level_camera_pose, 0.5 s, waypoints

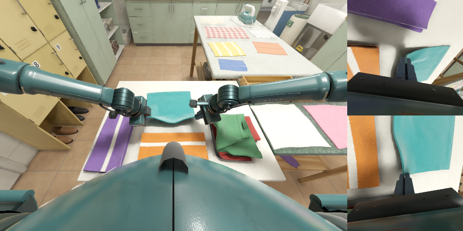R 112 462 359, -28 90 33, -23 -39 89, 2. L -121 462 352, 15 91 38, 0 -38 92, 3. Base. Head 0 52. Camera 1335, 0 78 62, 100 0 0
R528615340472590533477461589002 L470616338515591538500462592003 B500500500 E500500

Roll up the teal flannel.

R528621330471591529471463588000 L470620328515592536500464593000
